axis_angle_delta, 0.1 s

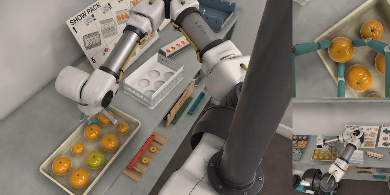R 460 -116 875, 9 -33 -94, -49 80 -33, 51, tips 0 -31 199, 28 16 199, -28 16 199. Base. Camera 15 230 1628, 39 -52 -76, -79 -61 1

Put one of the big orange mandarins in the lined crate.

position: 0.0 -0.1 1.1; gripper: 3.6; thumb: 0.0 1.1 -0.3; index: -1.7 -0.9 -0.5; middle: 1.6 -0.9 -0.5
base: 0.0 0.0 0.0
